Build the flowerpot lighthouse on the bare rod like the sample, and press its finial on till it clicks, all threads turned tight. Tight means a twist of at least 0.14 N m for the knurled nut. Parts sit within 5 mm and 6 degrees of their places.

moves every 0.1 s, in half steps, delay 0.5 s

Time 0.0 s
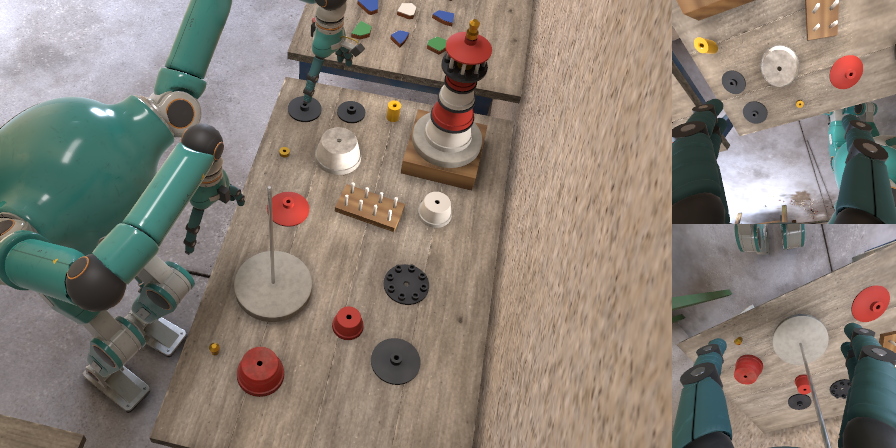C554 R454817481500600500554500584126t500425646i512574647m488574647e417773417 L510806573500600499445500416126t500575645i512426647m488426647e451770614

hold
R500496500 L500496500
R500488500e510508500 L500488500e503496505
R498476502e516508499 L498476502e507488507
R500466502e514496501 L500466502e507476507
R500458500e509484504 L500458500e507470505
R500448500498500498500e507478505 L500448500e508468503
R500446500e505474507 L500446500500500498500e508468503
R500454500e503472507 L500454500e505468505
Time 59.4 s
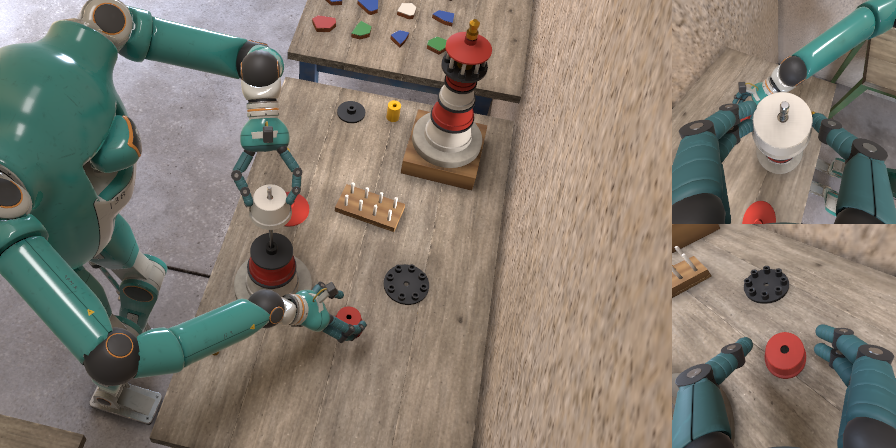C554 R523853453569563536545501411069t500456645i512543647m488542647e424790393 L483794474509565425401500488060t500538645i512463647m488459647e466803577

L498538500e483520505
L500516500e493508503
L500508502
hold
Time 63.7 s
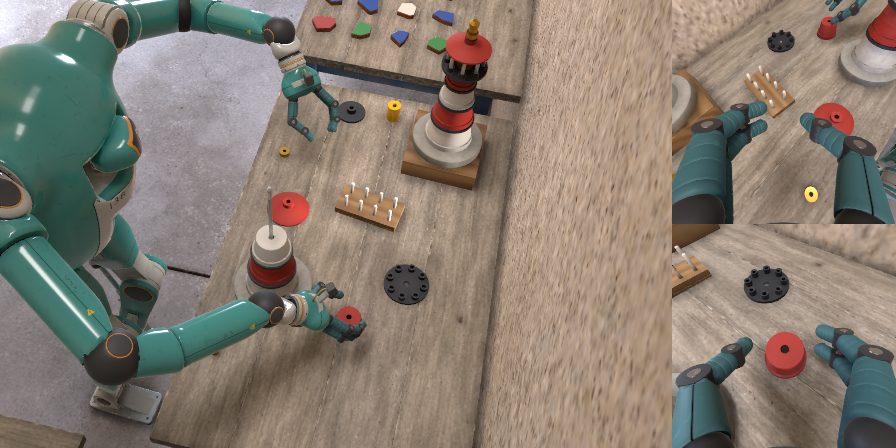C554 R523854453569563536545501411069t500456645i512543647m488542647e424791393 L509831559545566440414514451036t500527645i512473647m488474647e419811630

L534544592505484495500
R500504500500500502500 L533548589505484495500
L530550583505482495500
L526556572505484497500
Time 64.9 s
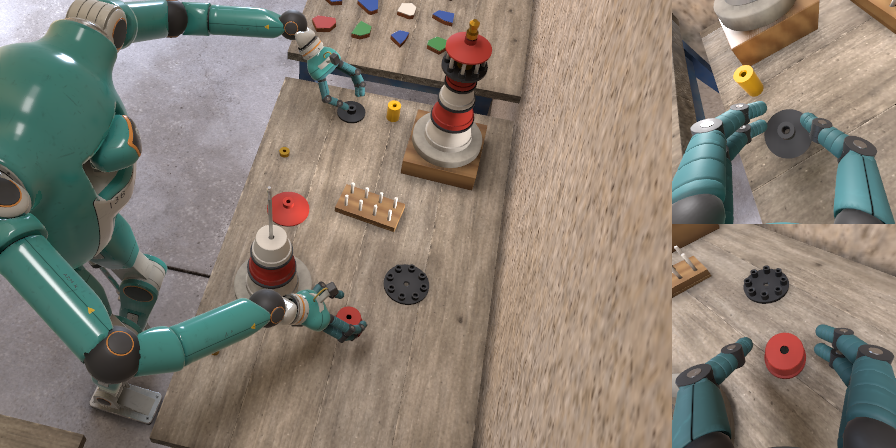C554 R524854453568564536545501411069t500456645i512543647m488542647e425790393 L526859608565566462434525429037t500527645i512473647m488474647e413816629

L498536500t500497499i500503499m500503499e501520486
L500526500t500498500i500502500m500502500e500514490
L500512500t500498500i500502500m500502500
Lt500495500i500504500m500504500
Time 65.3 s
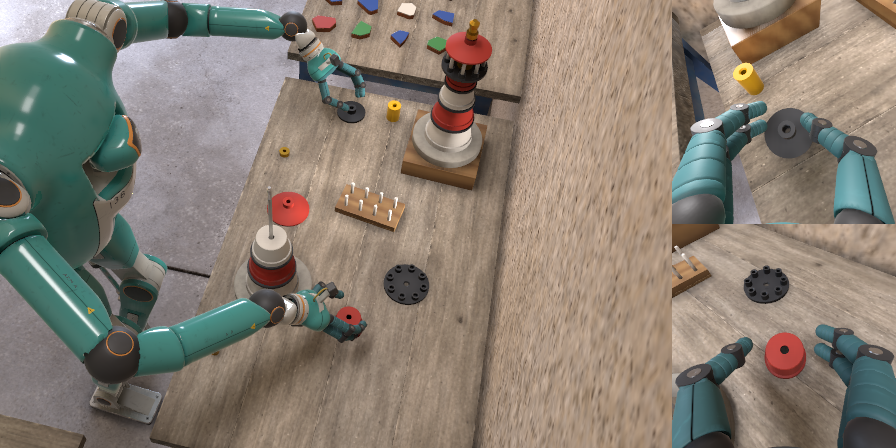C554 R523853453568564536545501411069t500456645i512543647m488542647e425790393 L526860608565566463434525429036t500527645i512474647m488474647e413817628

Lt500493498i500507498m500507498
Lt500493498i500506498m500507498
Lm500505499
L500498500m500505499
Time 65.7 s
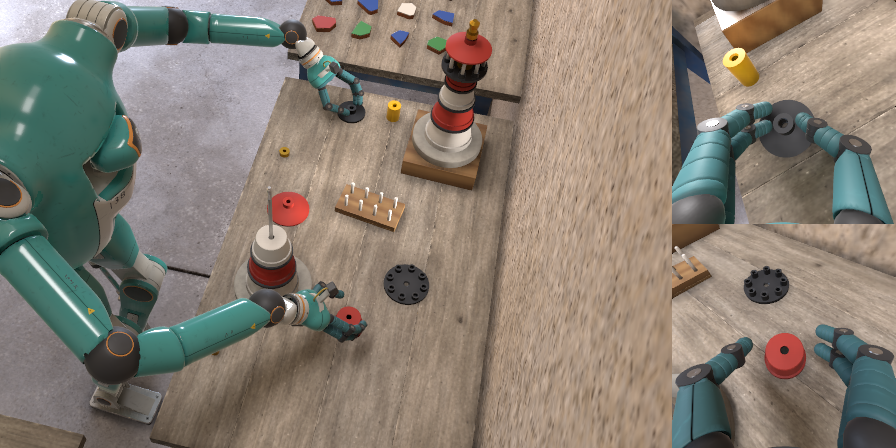C554 R523854453568564536545501411069t500456645i512543647m488542647e425790393 L526866608566566463434526429025t500521645i512479646m488479646e413820626

L500490500i500502500m500506499
L500478500m500507498
L500462500t500496499
L500448498t500495499i500501500m500508498
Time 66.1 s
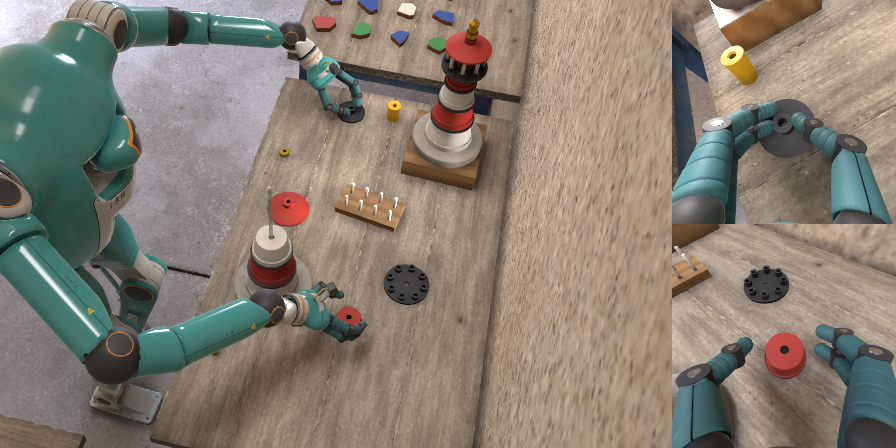C554 R523853453568564536545501411069t500456645i512543647m488542647e425790393 L526866608566566463434526429015t500516644i512486645m488482646e413820626

L496436487500504500500i500501500
L491430472500508500500t500494498i500502500
L486424455500510500500m500509497e499474518
L482420442500514500500t500493498i500502500e503474515
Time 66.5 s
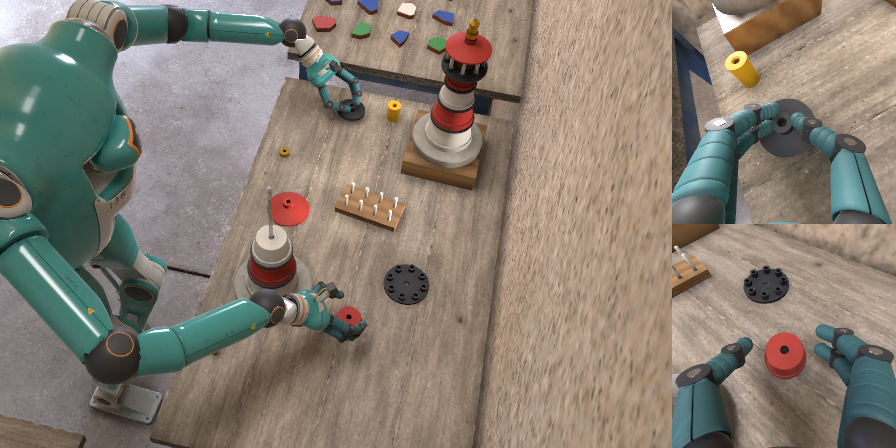C554 R523854453568564536545501411069t500456645i512543647m488542647e425790393 L526862608566566463434526429014t500516644i512488645m488482647e413818628

L479418435500516500500m500510497e508472514
L478420433500516500500
L476424431500516500500i500502500m500511497
L478426429498518500500i500501500m500510497
